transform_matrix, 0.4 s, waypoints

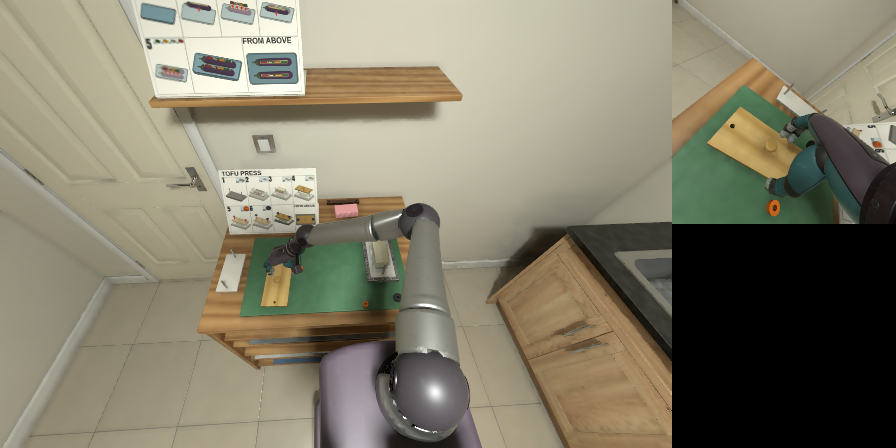R 486 331 91, 0 -1 -100, 4 100 -1, 66, tips 15 6 125, 24 88 126, 6 87 125, -10 41 66, -22 39 59. Base. Camera 20 151 934, 63 -3 -77, -5 -100 0
matrix: -0.999 0.044 -0.002 0.486 0.044 0.999 -0.006 0.331 0.002 -0.006 -1.000 0.091; gripper: 0.066; thumb: 0.015 0.006 0.125; index: 0.024 0.088 0.126; middle: 0.006 0.087 0.125; ring: -0.010 0.041 0.066; little: -0.022 0.039 0.059
base: 0.000 0.000 0.000

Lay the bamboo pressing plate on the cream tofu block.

matrix: -0.999 0.046 0.003 0.479 0.046 0.999 -0.001 0.362 -0.003 -0.001 -1.000 0.080; index: 0.024 0.088 0.125; little: -0.021 0.039 0.059
